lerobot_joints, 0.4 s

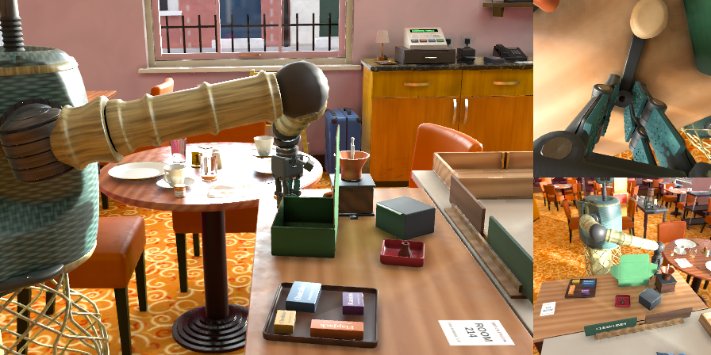R joints 102 20 66 97 -81 -69 -35, 730 52 820, 1 1 -100, -95 -32 -1, 18. Torso joints 581. Base. Camera 18 -1481 1408, 37 88 -29, 92 -39 -2
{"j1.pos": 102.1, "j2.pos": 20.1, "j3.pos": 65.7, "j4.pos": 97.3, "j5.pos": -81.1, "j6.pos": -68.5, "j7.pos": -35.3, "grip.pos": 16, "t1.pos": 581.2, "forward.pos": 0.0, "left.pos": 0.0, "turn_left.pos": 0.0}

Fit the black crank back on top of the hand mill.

{"j1.pos": 105.7, "j2.pos": 21.0, "j3.pos": 68.1, "j4.pos": 98.2, "j5.pos": -77.9, "j6.pos": -71.8, "j7.pos": -34.9, "grip.pos": 9, "t1.pos": 581.1, "forward.pos": 0.1, "left.pos": 0.0, "turn_left.pos": 0.0}
